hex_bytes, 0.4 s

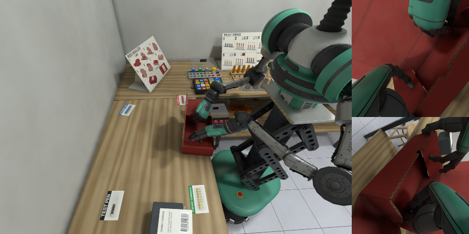R 105 668 670, -53 82 23, -19 15 -97, 0, tips 17 40 124, 21 53 126, 2 48 123, -12 45 119, -27 49 109. L 143 652 489, -26 94 -22, 93 18 -33, 87, tips 13 -1 124, 21 -74 125, 4 -132 119, -15 -127 112, -33 -115 95. Base. Camera 713, -1 69 72, 100 1 0

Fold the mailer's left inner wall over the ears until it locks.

7D97FE7DC800800800FFF80080080080080080080080080080080080080080080082080E85A64671F8E425B8107E9808800800800800800800800800800800800800800800800
